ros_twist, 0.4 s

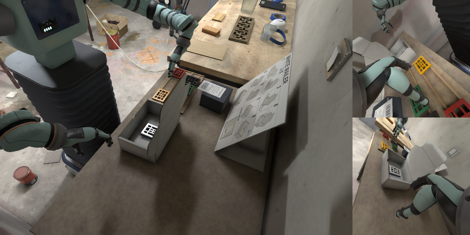R 468 -271 151, 8 12 -99, 56 82 14, 66, tips 13 0 104, 17 79 105, 3 79 105. L 447 249 110, 0 0 -100, -10 100 0, 81, tips 13 11 103, 18 -88 105, 4 -90 105. Base. Camera 810 -451 665, -28 60 -75, 87 49 6

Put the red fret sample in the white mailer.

right_twist: {linear: {x: 0.000, y: 0.001, z: 0.000}, angular: {x: 0.00, y: 0.00, z: 0.00}}
right_gripper: {position: 0.066}
right_thumb: {thumb_x: 0.000, thumb_y: 0.000, thumb_z: 0.000}
right_index: {index_x: 0.000, index_y: 0.000, index_z: 0.000}
right_middle: {middle_x: 0.000, middle_y: 0.000, middle_z: 0.000}
left_twist: {linear: {x: -0.046, y: 0.184, z: -0.054}, angular: {x: -0.01, y: -0.01, z: -0.02}}
left_gripper: {position: 0.081}
left_thumb: {thumb_x: 0.000, thumb_y: 0.000, thumb_z: 0.000}
left_index: {index_x: 0.000, index_y: 0.000, index_z: 0.000}
left_middle: {middle_x: 0.000, middle_y: 0.000, middle_z: 0.000}
cmd_vel: {linear: {x: 0.000, y: 0.000}, angular: {z: 0.000}}
